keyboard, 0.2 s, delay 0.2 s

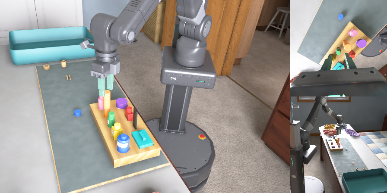R -100 491 774, 0 100 -1, 42 1 91, 41. Base. Camera 1400, 4 55 83, 100 -8 0

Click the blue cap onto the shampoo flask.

> a37 f19 w24 z4
